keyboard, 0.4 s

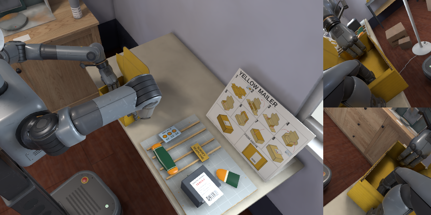R -144 1140 782, 11 99 -9, -70 14 70, 3, tips 18 23 125, 23 43 112, 6 43 108, -12 39 103. L -271 1136 944, 0 100 4, -64 -3 77, 4, tips 17 -33 124, 24 -52 121, 6 -53 119, -13 -53 116. Base. Camera 2019, 0 81 59, 100 0 0

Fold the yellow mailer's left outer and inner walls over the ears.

R> x3 thumb -3 -8 4 index 0 2 4 middle 0 -2 2 ring 0 4 3 L> x4
